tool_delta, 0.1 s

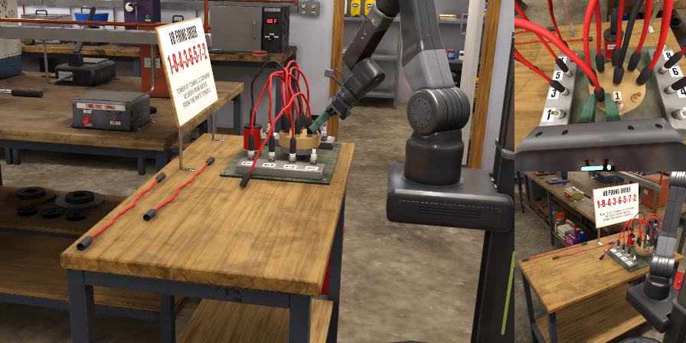R 180 454 1908, -69 72 8, 13 2 99, 16. Base. Camera 576, 0 30 95, 100 -2 0

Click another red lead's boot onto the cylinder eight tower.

R501500498500501500512 B500500500
